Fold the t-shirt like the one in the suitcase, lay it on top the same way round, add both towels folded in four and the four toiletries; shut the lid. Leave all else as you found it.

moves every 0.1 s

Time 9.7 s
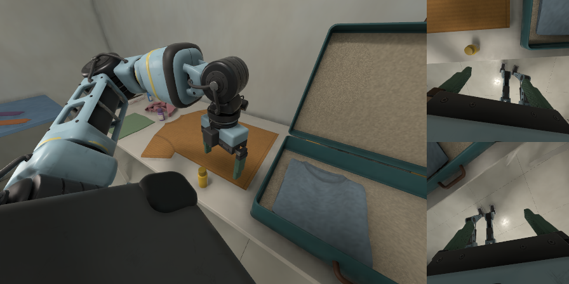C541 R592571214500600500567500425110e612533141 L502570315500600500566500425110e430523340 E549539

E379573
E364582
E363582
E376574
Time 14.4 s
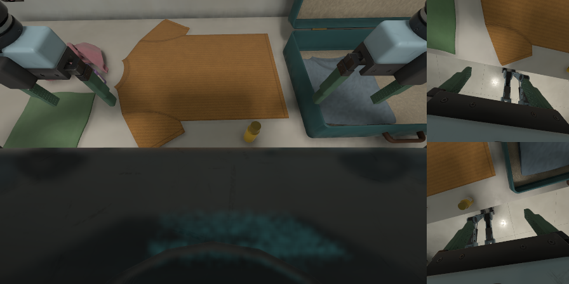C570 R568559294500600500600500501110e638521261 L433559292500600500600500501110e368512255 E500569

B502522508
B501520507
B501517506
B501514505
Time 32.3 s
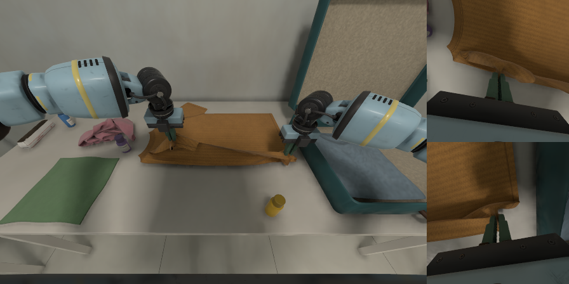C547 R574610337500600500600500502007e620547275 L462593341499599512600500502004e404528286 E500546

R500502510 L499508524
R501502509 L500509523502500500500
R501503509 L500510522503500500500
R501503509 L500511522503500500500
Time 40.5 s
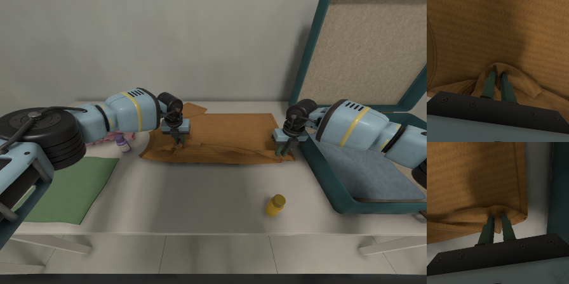C547 R572621344500600500600500503017e613552280 L461620363500599512600500503014e422547293 E500546

hold
R500500500500500500497
R500500500500500500490
hold
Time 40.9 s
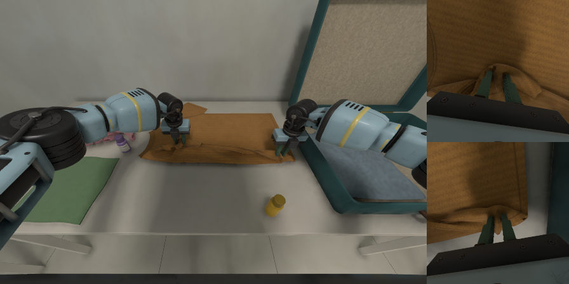C547 R572621344500600500600500503017e613552280 L461620363500599512600500503027e422547293 E500546

R500500500500500500509
hold
hold
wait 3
R500500500500500500514 L500500500500500500514
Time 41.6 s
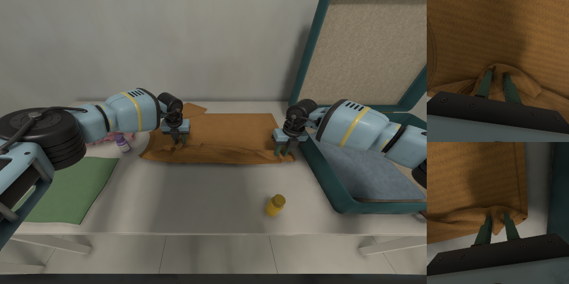C547 R572621344500600500600500503026e613552280 L461620363500599512600500503027e422547293 E500546

hold
hold
hold
hold
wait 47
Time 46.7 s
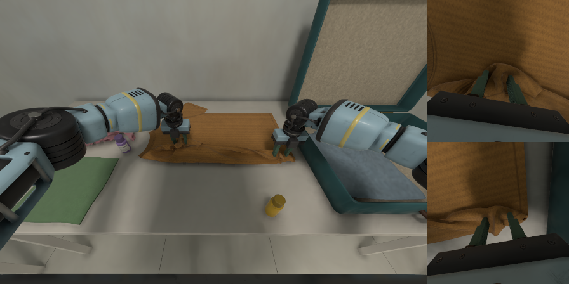C547 R572621344500600500600500503040e613552280 L461620363500599512600500503041e422547293 E500546

R500492500 L500492500
R500483500 L500484501
R500472500500501501500e503484500 L500474501
R500465500 L500468500501501500500
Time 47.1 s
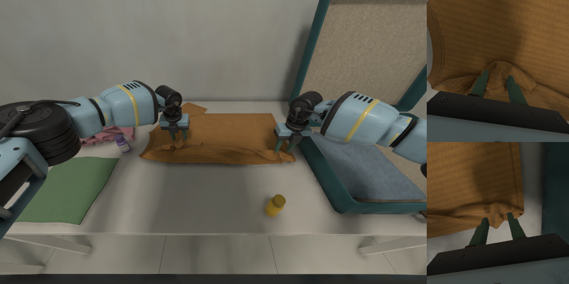C547 R572612344499600500600501502040e614548280 L462611363500599512600500503041e421544293 E500546

R500461502502500500500 L499464500502500500500
R501462503504500500500 L497463501504500500500
R502463506505500500500 L494463501505500500500
R503463508506500500500 L491463502505500500500
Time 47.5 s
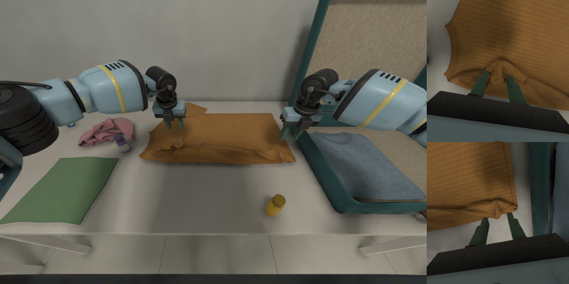C547 R572597346499600505600500502040e616541279 L460597363500599517600500502041e416535291 E500546

R503462511506500500500 L489463502504500500500e488476493
R504464512505500500500 L487464502504500500500e488478493
R504471511504500500500 L489470502504500501500
R503480508503500500500 L491479501503500500500
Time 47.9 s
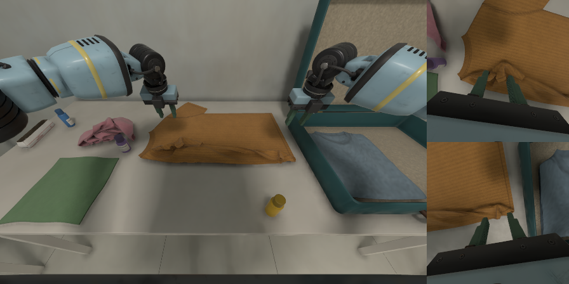C547 R574581351499599513600500502040e616535278 L455581364499597524600500502041e411526288 E500546

R501489505502500500500 L495488501
hold
hold
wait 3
L500500499
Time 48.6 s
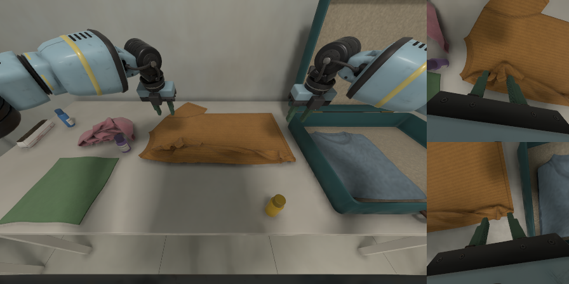C547 R574580352499599515600500502040e615534278 L454579364500597525600500502041e410525288 E500546

R499500499 L499500498 B502500499
R498500498 L497500496 B503500498
R497500497500499500500 L496501495 B505500497
R496500496 L496501494500499500500 B506500497
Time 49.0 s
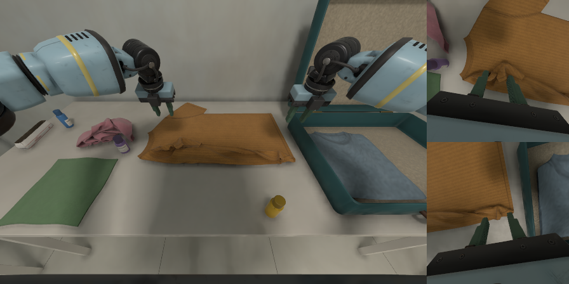C547 R573580351499599515600500503040e616534278 L453580362500597525600500502041e408525287 E500546

R495500495 L495500492 B507499496
R495501495500499500500 L494500491500499500500 B508499496
R495500494 L494499489 B509499495
R494500493500499500500 L493499488500499500500 B510500494
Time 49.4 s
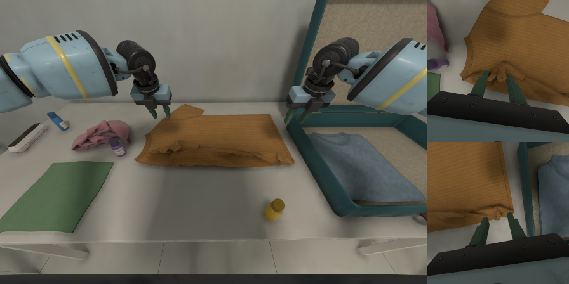C547 R571580348499599515600500504040e616534278 L451579358499597525600500504041e403524285 E500546

R492500492500499500500 L492500487500498500500 B511500494
R492500491500499500500 L491500486 B512499494
R492500491500498500500 L491500485500498500500 B513499493
R492500490 L492500483 B514499492
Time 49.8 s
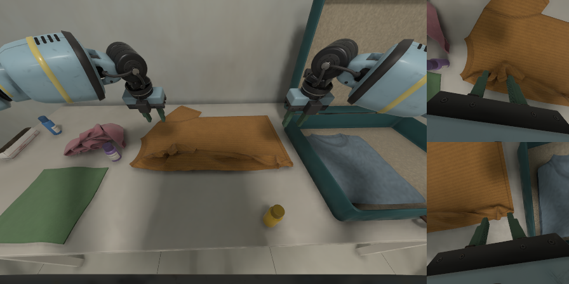C547 R568579345499599515600500505040e618534277 L448579353499597525600500506041e397523282 E500546

R491500490500498500500 L491500482499499500500 B514499492
R490500489 L489500482499498500500 B515499492
R490500488499498500500 L489500481 B516499491
R490500488499498500500e500495499 L490500480500498500500 B516499490
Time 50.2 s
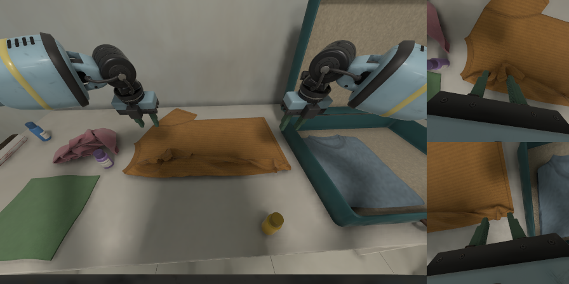C547 R564579340498599515600500509040e618534276 L443579344498597525600500508041e390523276 E500546

R490501488500498500500 L490500480500498500500 B516499490
R489500487 L490500479500498500500 B517499491
R490502486499498500500 L489502478 B517499491
R490499488500498500500 L489499480500498500500 B517499491
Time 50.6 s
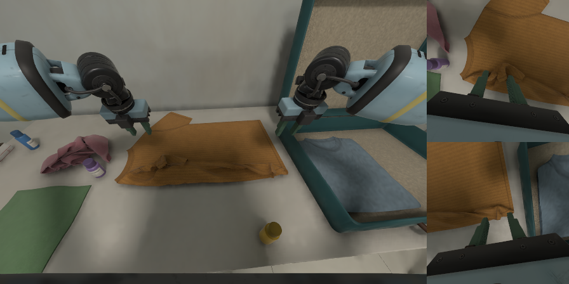C547 R559581334498599515599500511040e619535276 L439581336497597525599500511041e383524271 E500546

R490500488500498500500 L490500479500498500500 B517499490
R490500487500498500500 L490500478499498500500 B517498490
R490500487500498500500 L490500479499498500500 B517498491
R491500487500498500500 L491500480500498500500 B517499491
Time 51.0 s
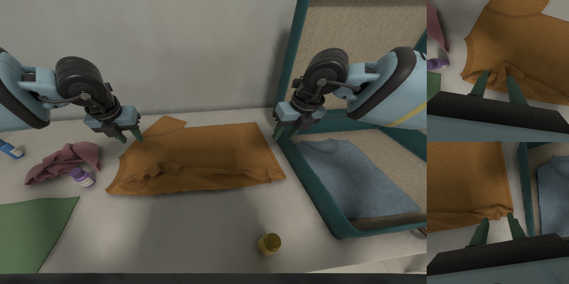C547 R555581329498599515599500514040e619535276 L434581327497597524599500514041e377524264 E500546

R491500488 L491500480500498500500 B516499491
R491500488499498500500 L491500480500498500500 B516499491
R491500488 L492499481e490498485 B515499492
R492500489500498500500 L493500482499499500500 B514499492
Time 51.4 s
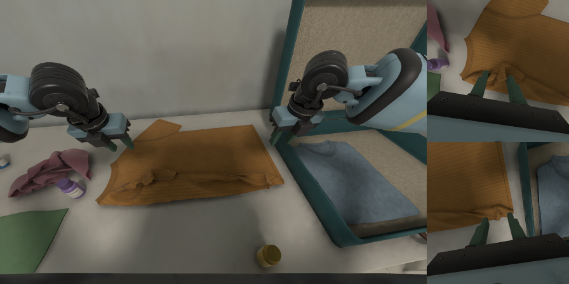C547 R551581323497599514599500517040e619534276 L431580318496597525599500517041e372524257 E500546

R493500489 L493500482499498500500 B513499492
R494499489500499500500 L493499483 B513500493
R494500490500499500500 L494500485500499500500 B512500494
R493500492500499500500e498496501 L494500487500499500500 B511499494
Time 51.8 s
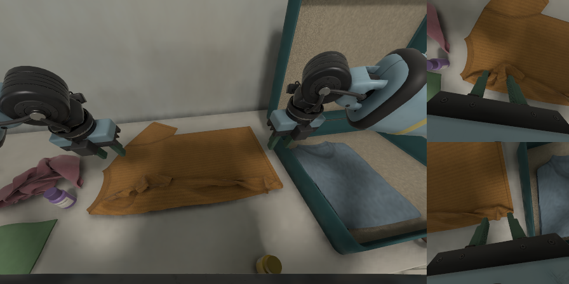C547 R549580319497599515598500519040e619534276 L428580311496597524598500519041e368525252 E500546

R494500492500498500500 L495500487500499500500 B510499494
R496500492 L496499488500499500500 B509499495
R496500494 L496500490 B508500496
R496500495 L497501492500499500500 B507500496
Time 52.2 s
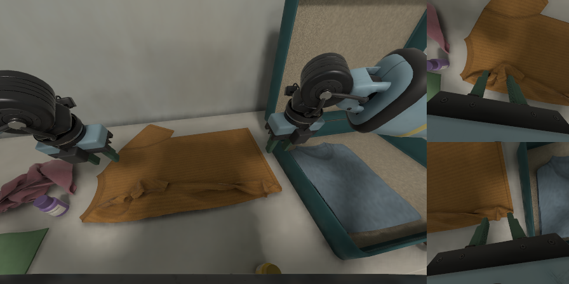C547 R546580315497599515598500520040e618533276 L426580305495597525598500520041e365527248 E500546

R497500496500499500500 L497500494 B505500497
R498500496 L498500495 B504499498
L499500495 B503499498
hold
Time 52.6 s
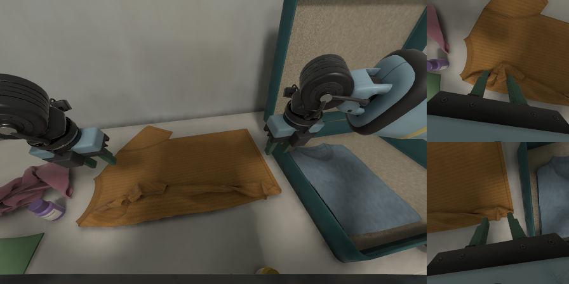C547 R546580314497599515598500521040e618533276 L425580303495597525598500521041e364527246 E500546

R500500500
hold
hold
R500500500
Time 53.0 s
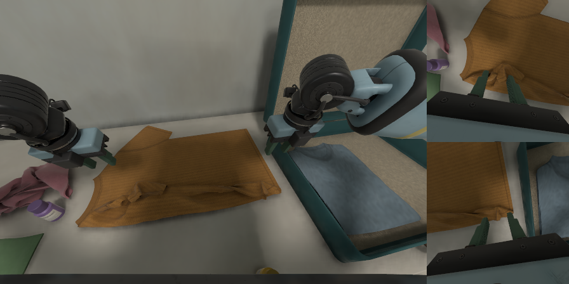C547 R546580314497599515598500521040e618533276 L425580303495597525598500521041e364527246 E500546

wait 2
E501501
E514511
E534526
E548536
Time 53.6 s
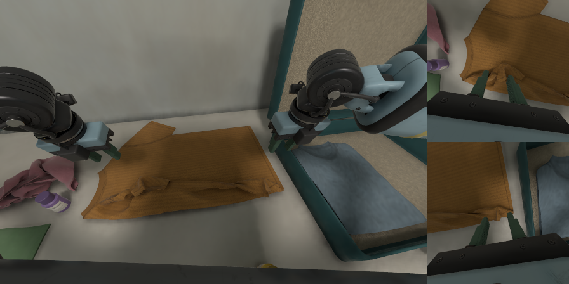C549 R550579312497599515599500516040e621532271 L429579307496597525599500516041e365526253 E503548

E543532
hold
hold
hold
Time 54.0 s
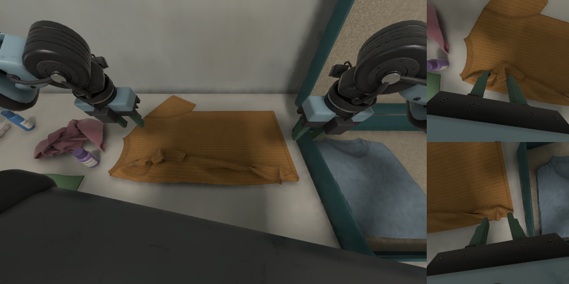C555 R562576306499599515600500502040e626529254 L442576319500597525600500502041e371524274 E511554

hold
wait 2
R500501499 L500501499
R501508496501500500500 L502508496
R501517491502500500497 L504517492500500500497
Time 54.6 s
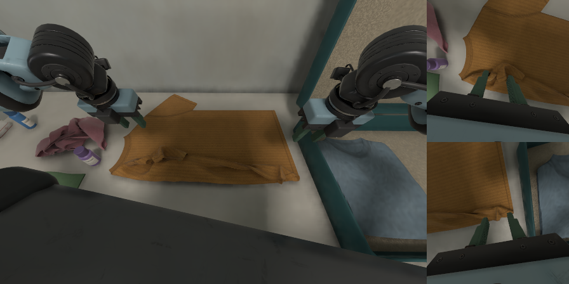C556 R562579304500599516600500501040e627530254 L443579318500597525600500501041e371524275 E511554

R502528485503500500500 L507527488
R502535481504500500500 L509534484500500500496
R503539479505500500500 L510538482
R502537480505500499500 L510537482e506509510
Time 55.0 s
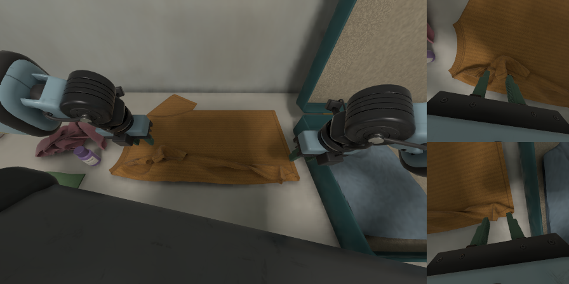C556 R563592297499598521600500501037e631537248 L446592312499597525600500501036e372529278 E511554

R501530483503500499500 L508530486
R501522488502500500497 L505521490
R501512493 L503511494
L501503498
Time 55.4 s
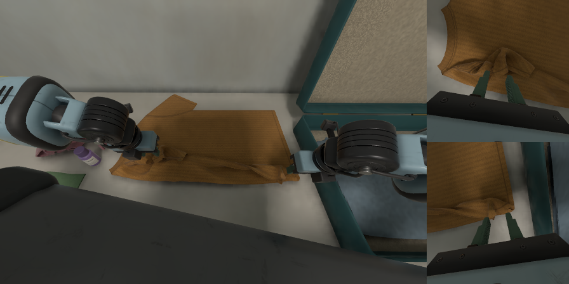C556 R564602292500597525600500501034e633542245 L448601307500597525600500501036e374531281 E511554

hold
hold
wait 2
R498504498 L500503500
R495508496500500500497 L501506499500500500506
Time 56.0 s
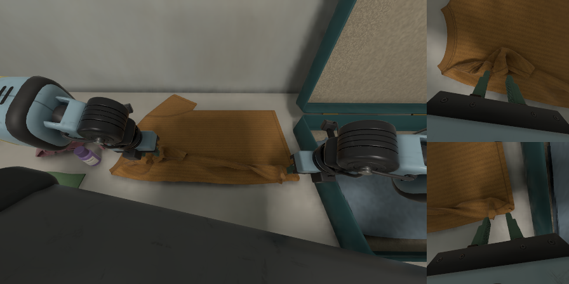C556 R563602291500597525600500501034e633543245 L448602308500597525600500501036e374532281 E511554

R493514494 L501509499
R492517494501500500500 L501512498499500500504
R494519495e497507504 L501515499
R496520496 L501516499
